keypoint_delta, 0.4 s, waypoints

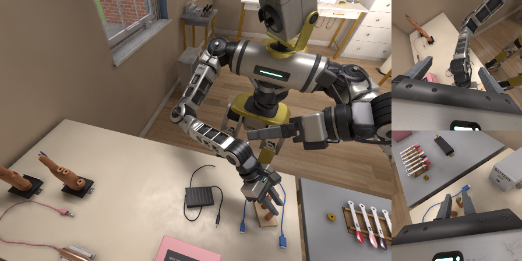R 247 549 188, 59 64 -49, -64 0 -77, 25. L 167 310 277, -68 62 39, 71 44 55, 110. Base. Camera 1471, 1 74 67, 100 -1 0

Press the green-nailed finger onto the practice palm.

R499554500501499503502499502 B500500500
